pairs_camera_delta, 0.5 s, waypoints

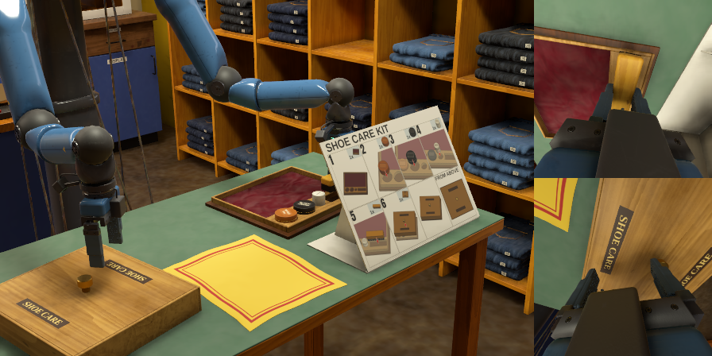R -326 145 1442, 3 93 37, -15 37 -92, 94. L 192 -10 1892, 3 93 37, 68 25 -69, 35. Base. Camera 767, -3 -93 -37

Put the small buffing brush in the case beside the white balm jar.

R: position x=+1 y=+1 z=+0 | L: position x=-2 y=+11 z=-7 rotation rx=-0.5 ry=-1.8 rz=-0.5 grip=-35 | base forward=+0 left=+0 turn_left=+0.0
